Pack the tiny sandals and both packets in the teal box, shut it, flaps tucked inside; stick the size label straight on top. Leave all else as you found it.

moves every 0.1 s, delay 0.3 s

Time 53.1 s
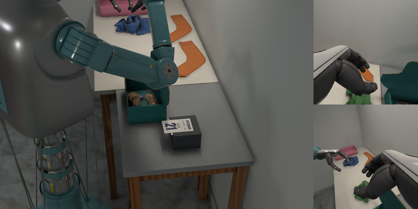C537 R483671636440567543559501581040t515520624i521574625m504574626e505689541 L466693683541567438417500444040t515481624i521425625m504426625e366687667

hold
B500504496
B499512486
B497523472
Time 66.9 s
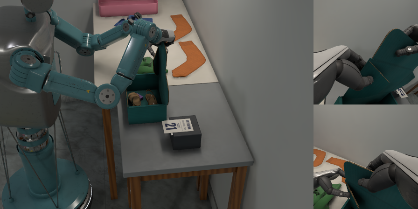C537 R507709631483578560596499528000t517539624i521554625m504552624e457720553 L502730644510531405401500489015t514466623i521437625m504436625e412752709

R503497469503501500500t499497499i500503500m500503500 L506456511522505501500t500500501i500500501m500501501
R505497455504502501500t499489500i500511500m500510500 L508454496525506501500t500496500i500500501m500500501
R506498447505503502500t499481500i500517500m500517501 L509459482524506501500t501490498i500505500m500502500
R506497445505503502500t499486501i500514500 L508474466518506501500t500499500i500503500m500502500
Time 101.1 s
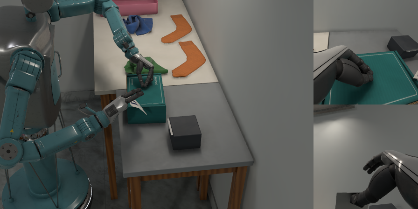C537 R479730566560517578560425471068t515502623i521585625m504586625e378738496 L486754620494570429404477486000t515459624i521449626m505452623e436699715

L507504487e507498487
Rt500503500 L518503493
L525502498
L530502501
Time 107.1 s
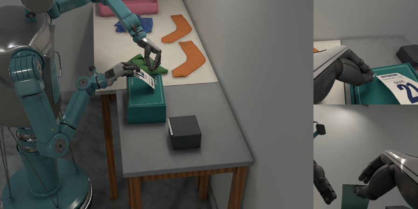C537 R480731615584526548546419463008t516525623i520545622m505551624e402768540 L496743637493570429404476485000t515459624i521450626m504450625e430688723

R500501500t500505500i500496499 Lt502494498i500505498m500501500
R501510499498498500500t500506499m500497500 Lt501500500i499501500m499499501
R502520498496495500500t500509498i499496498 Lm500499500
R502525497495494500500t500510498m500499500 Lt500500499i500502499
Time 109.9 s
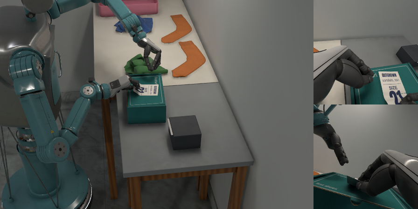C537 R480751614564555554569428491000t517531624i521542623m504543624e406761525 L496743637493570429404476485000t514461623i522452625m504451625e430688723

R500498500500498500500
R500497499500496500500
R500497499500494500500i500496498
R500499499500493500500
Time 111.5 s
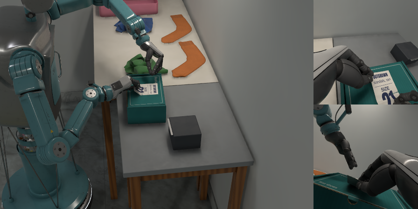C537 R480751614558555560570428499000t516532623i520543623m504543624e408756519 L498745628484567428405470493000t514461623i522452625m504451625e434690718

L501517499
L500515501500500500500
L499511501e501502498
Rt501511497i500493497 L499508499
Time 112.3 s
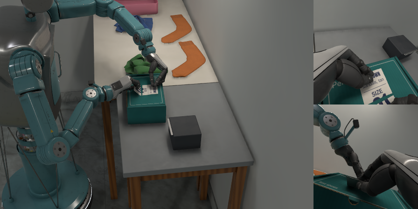C537 R480751615558555560570428499000t517532623i521543623m504544624e408756519 L500753620476564427406467503000t514462624i522452625m505455622e439699708

L497506484
L496507493
Ri496492496 L490507497
L482507497
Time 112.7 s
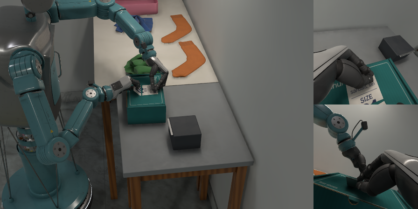C537 R479751614558555560570428499000t517531624i523542623m504543624e408756519 L500753612475565428406467503000t514462624i522452625m505455622e442699702

L478508497
L480508499e498492506
Rt501512496i499493496 L486508500
L492507502
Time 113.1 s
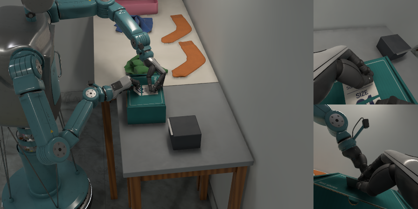C537 R479751614557555560570428499000t516531624i521542622m504543624e408756519 L495753610476564427405467503000t514462624i522452625m505454623e441697703

Ri499494497m500499499 L495507509
Ri501497499 L495507518
L493507524t500497499
Ri498494497 L492507524
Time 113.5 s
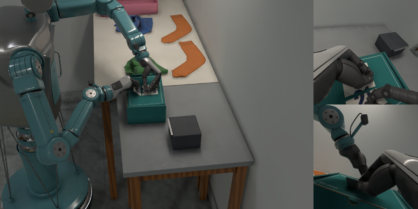C537 R479751614557555561570428499000t516530624i519541622m504543623e408756519 L492753611475564427406467503000t514462624i522452625m505454623e441695705

L494507516
L498507508
L505506503
L511506504
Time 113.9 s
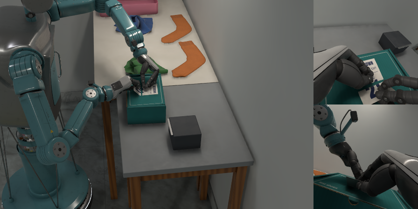C537 R479751614558555560570428499000t516531623i521542623m504544624e408756519 L490754619476564427406467503000t514462624i522452625m505454623e438695712

L512505504
L508506502
hold
hold
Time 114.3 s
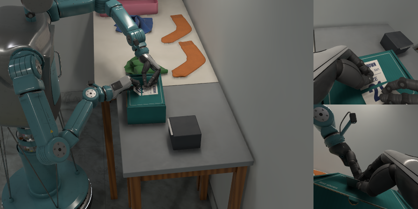C537 R479751614558555560570428499000t516531623i521542623m504544624e408756519 L493754620475564428406467503000t514463624i522453625m505456622e438696711

hold
Rt501506498i499496498 Lt500496498
R501499500t499500500i500501500m500499500
Rt500499500m500501500 Li500498500
R502498499t500498500i500502501m500502500 Lt501496499m499493504
Rt501500500i500500501m500501500 Lm499492504
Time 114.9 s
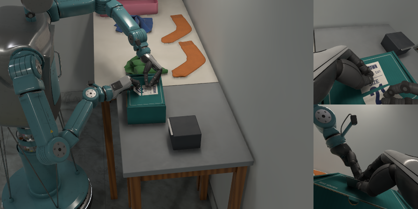C537 R479751614558555560570428499000t516531623i521542623m504544624e408756519 L494754620475564428406467503000t514463624i521453625m505457621e438697710

R502498499t500500499m500502500
R502499500t500494500i501508501m500509501
Rt499488500i501522502m500522502
R499500499t499486501m500519502
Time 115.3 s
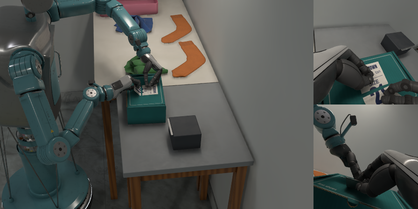C537 R480750614557555561570428499001t516529624i521544623m504545624e409756519 L494754620475564428406467503000t515464623i521453624m505458621e438697710

R497500499t499488500i499516501m500513500
R496499499t499493500i499508501m500506500 Lt501496499
R501500500 L501500500500500500500
hold
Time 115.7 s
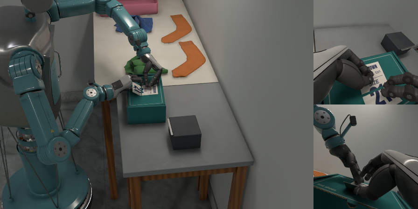C537 R480750614558555560570428499034t515516624i522564625m504565625e409756518 L494754620475564428406467503000t515464624i521453624m505458621e438697710

Rt501500500
hold
Rt500502500
Rt500503500 Lm499496502
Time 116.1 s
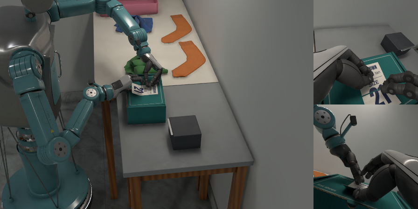C537 R480749614558555560570428499040t515513624i521568626m504568625e409756518 L494753619475564428406467503000t515463623i521453624m504454623e438697710

hold
Rt500503501 Lt501497499m500496502
Rt500503501 L500503501
hold
Rt500502500 Lm500497502
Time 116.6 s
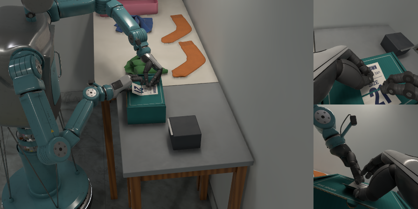C537 R480749614557555561570428499038t515515624i521568626m504568625e409756518 L494753619475564428406467503000t515463623i521453624m504454623e438697710

Rt500502500 Lt500498499
hold
L501504500502496498500
R501500501t499500500 L503505499503491496500
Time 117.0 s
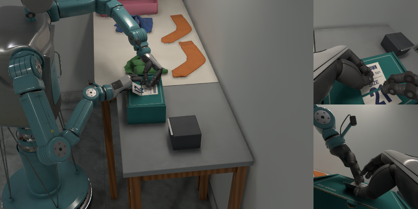C537 R480749614557555561570428499035t515518625i521568626m504568625e409756518 L494753619475564428406467503000t515463623i521453624m505454623e438697710

R499498500 L504505499504489495500
R496498499t500501500 L505504499504489494500
R493498498t500502500 L504503500503492496500
R491498497t500504500
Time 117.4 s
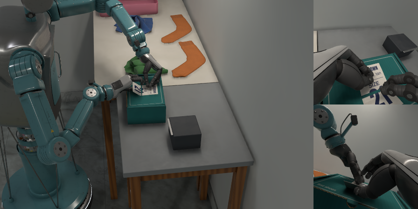C537 R480749614558555560570428499034t515519625i521568626m504568625e409756518 L495754619484567428405471494000t514464623i521453624m505457622e439693709

R490497496t500504500
R489497495t500505500
R490496495
R491496495 Lt501497499m499493504
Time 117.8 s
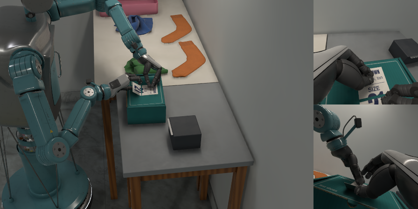C537 R477748613557555560570428499031t515522625i521568626m504568625e407755517 L496754619493570429404475485000t514464623i521454624m505458621e439693708

R495497496
R499499498
hold
hold
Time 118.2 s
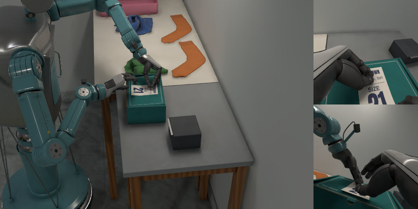C537 R472746611557555560570428499027t515526625i521568626m504568625e405754514 L496754619493570429404475485000t515464623i521454624m505458621e439693708

hold
hold
hold
R501501500
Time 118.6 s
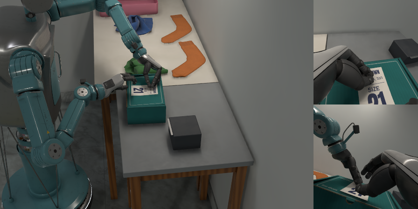C537 R472746611558555560570428499027t515526625i521568626m504568625e405754514 L496754619493570429404475485000t515464623i521454624m505457621e439693708

hold
Lt500496499i500498501
hold
hold
R504494485 L505504504500499500500t500497499
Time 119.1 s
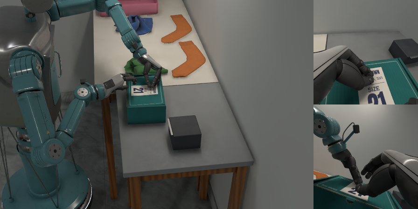C537 R472746611558555560570428499027t515526625i521568626m504568625e405754514 L496754619493570429404475485000t515464623i521453624m505457621e439693708

R509487469501501500500t500498500i500502500m500502500 L507504506500498500500
R512483458504502498500t500492500i500508500m500508500 L495504505i500501499e498501505
R514483453507504495500t500488500i500512500m500512500 L480505504e495502511
R515484453511505493500e471482478 L468506502e494505514
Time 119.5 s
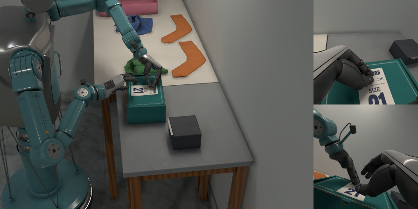C537 R474744604558555560570428498028t515526625i521568626m504568625e405749508 L498754620494570429404475484000t515463623i521451625m505458621e439693709

R515486455514506491500 L463506499e494509513
R515488459514507491500 L463506497e495510510
R513490464512507492500 L465506495m500496502e496509507
R510493472509505494500 L475506490e501508499
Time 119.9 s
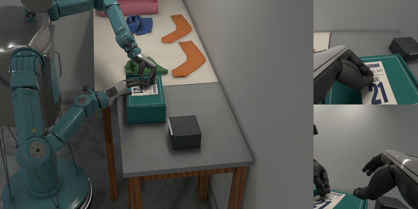C537 R480736585566540564562424483050t515514625i521579626m504580625e394740498 L487754620495570429404476483000t515463623i521454624m504455622e437694714

R507496480507504496500 L487506485e505506491
R504498489 L499504485
R502499496 L509503489
L519503495500500500500
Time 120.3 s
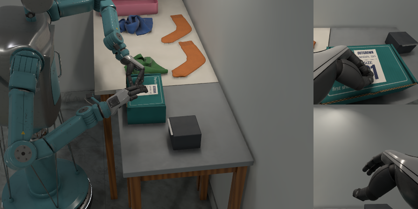C537 R485732573574524563554422468051t515514625i521580626m504580625e386744500 L477754616495570429404476483000t515464623i521454624m505456621e437697714

L526502499
L530502501t500497499e504495491
L531502501e505494488
L532502499e506496484
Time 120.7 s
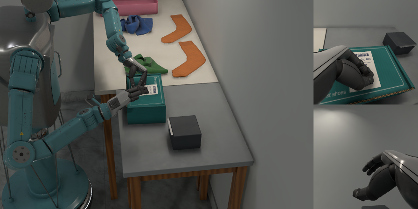C537 R485732571574524563553422466051t515514625i521580626m504580625e385744500 L482755613494570429404476484000t515464623i521454624m505457621e438697711

L532502495i500498501e507498481
L524503491e506501482
L512503488e505502484
L494503490
